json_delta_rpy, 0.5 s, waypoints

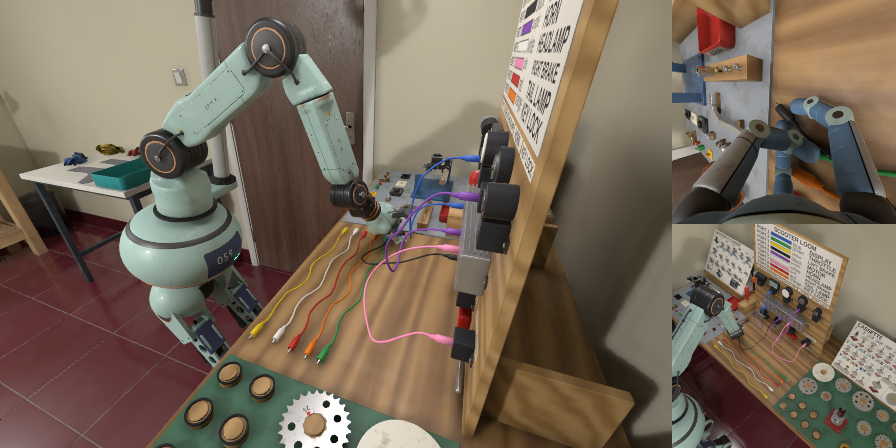R 518 240 837, 42 59 -69, -40 -56 -73, 27, tips 0 29 102, 16 7 146, -17 7 146. Base. Camera 658 -554 1305, -35 80 -48, 92 38 -4

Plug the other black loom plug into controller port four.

{"arm": {"position": {"x": -0.1, "y": 0.9, "z": -5.2}, "rotation": {"roll": -0.1, "pitch": 0.2, "yaw": 0.0}, "grip": 0.29, "index": {"index_x": 1.6, "index_y": 14.6, "index_z": 3.6}, "middle": {"middle_x": 0.0, "middle_y": 15.1, "middle_z": 2.0}}, "base": {"forward": -0.1, "left": 0.0, "turn_left": 0.0}}
